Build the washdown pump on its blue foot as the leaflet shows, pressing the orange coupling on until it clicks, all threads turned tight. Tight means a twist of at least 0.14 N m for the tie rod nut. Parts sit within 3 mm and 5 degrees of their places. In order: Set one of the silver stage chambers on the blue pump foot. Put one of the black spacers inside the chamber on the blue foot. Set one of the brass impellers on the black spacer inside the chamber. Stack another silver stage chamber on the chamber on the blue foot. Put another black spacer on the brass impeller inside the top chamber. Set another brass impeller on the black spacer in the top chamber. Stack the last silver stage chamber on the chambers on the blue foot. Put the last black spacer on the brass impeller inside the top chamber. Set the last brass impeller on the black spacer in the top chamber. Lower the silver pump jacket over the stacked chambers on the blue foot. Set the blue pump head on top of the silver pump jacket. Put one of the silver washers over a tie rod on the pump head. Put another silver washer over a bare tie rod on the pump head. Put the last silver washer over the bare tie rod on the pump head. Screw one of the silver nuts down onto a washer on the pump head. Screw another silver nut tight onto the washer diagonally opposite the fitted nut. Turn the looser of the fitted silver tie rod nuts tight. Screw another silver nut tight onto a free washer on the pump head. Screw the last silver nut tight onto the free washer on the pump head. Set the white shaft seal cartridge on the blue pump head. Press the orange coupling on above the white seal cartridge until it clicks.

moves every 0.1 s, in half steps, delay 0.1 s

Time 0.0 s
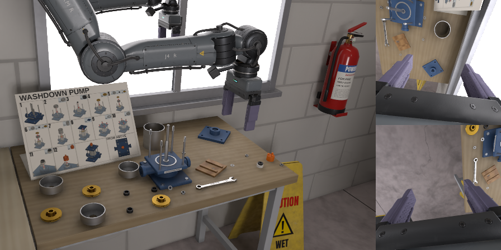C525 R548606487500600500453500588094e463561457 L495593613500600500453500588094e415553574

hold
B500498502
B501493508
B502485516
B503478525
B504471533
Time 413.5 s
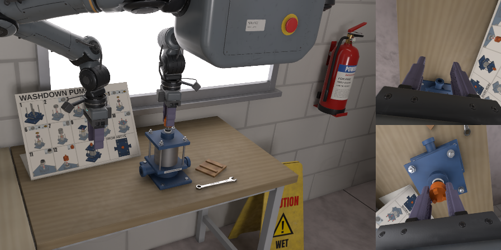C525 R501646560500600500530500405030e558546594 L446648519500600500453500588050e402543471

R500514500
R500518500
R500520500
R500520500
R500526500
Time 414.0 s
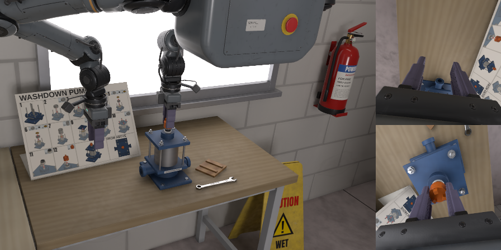C525 R501647560500600500530500405030e558546593 L446648519500600500453500588050e402543472

R500530500
R500532500
hold
R500524500
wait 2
R500516500
R500510500
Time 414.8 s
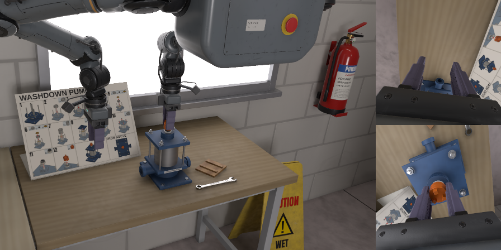C525 R501648560500600500530500405030e558547593 L446649519500600500453500588050e402543472

R500502500
R500496500
hold
hold
R500498500
R500500500500500500516
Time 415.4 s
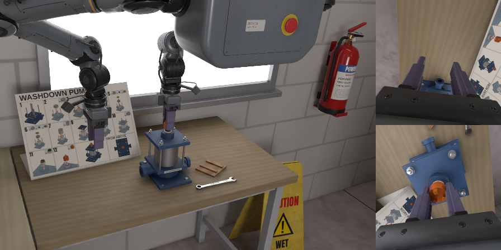C525 R501648560500600500530500405030e558547593 L446648519500600500453500588050e402543471

hold
hold
hold
hold
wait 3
R500484500
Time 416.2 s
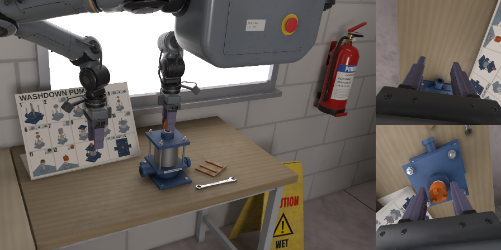C525 R501648560500600500530500405046e558547593 L446648519500600500453500588050e402543471

R504466500e503472511
R519448508e517464518
R537440515500498500504e535450528
R561456521500496500500e554454531
R580482529500492500500
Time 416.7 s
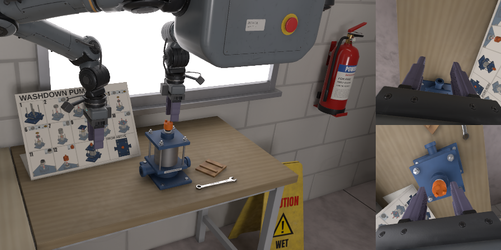C525 R507637562499600500531501405046e566537599 L446648519500600500453500588050e402543471

R588502531498492499500
R590516530499492497500
R589522529501492498500
R588524531500492500500e589496507
R590524532500492500500
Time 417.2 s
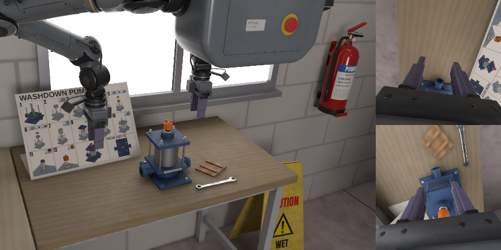C525 R531639570500600500538500408050e590536603 L446648519500600500453500588050e402543471

R587524533500494500500
R588524531500494500500
R586524530500492500500
R582522528500492500500e582488483
R573520525500494500500
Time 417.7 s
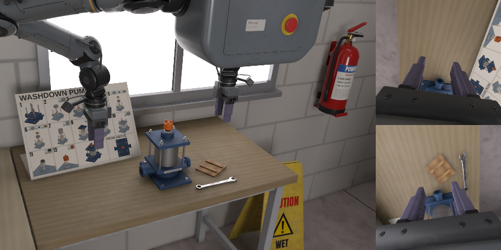C525 R553645578500600500544500410050e611536601 L446648519500600500453500588050e402543471

R552514521
R535510512500498500500
R517506507
R505502503
hold
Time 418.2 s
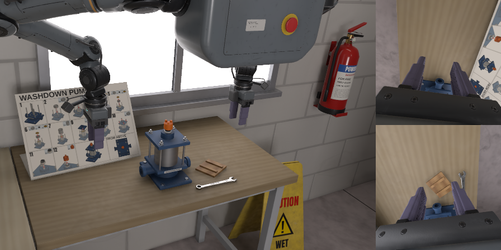C525 R566649583500600500547500412050e624534597 L446648519500600500453500588050e402543471

hold
hold
hold
hold
hold
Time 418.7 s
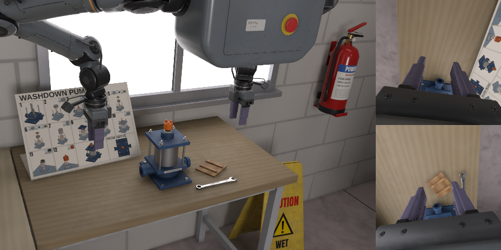C525 R566648583500600500547500412050e624534597 L446648519500600500453500588050e402543472

hold
hold
hold
hold
hold
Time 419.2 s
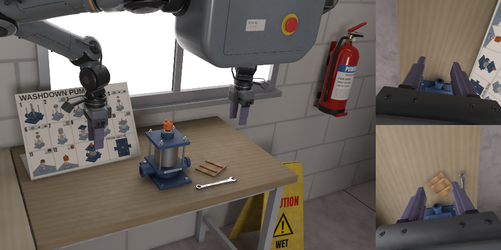C525 R566648583500600500547500412050e624534597 L446648519500600500453500588050e402543472

done
